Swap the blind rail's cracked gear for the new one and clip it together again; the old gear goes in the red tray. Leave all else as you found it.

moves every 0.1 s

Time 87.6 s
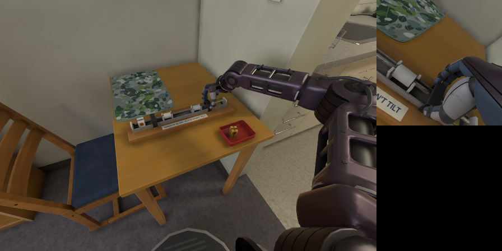C547 R521600376490599496459499591037t513514604i519564605m504563605r492534548l482535543e582549309 E485547

R500516499t502538486r500501499l500501499
R500518499
R501520500t504538486m500481494
hold
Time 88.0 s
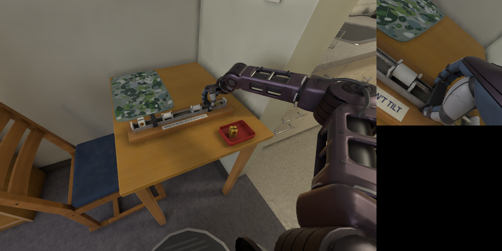C547 R521601377489599497459498591037t513513604i519563605m504563604r492535547l481535542e582550310 E485547

R500517499
R500512499
R500506499
R500501499
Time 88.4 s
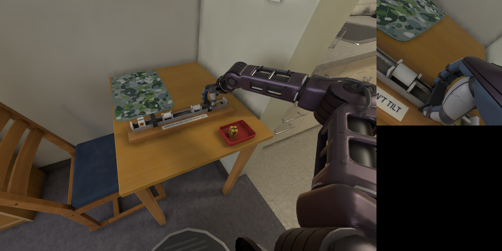C547 R521600376490599496459499591037t513513604i519563605m505563604r492535547l481536542e582549309 E485547

R500498499
R499497499
R499497499
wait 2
R499498499t501521496i500491499m500490498
R500499499499501500500t500501500i500500501m500499500
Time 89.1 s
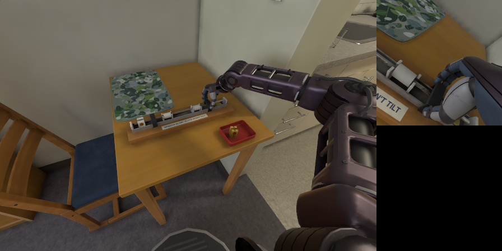C548 R521600375490599496459500591038t513513605i519563605m505563605r492535547l481536542e582549308 E485547

Rt500498500i500502500m500502500
Rt500496500i500504500m500504500
R499498498t500490499i500510500m500510500r500500501l500500501
R499494498t500489499i500514500m500514500r500499503l501497503
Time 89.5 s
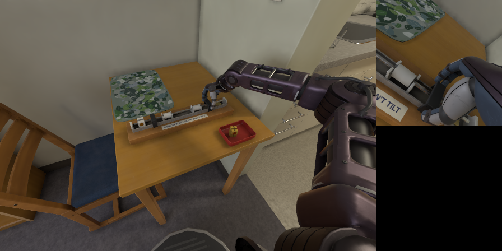C548 R521600375490599495460501592053t513505604i519571606m505570605r492535547l481535543e582549308 E485547

R499486499t500493500i500507500m500508500r500499506l500499503
R500477499t500499500l501498505
R499468497502501504500
R498462493503502509500i501500500r500500502l500500503
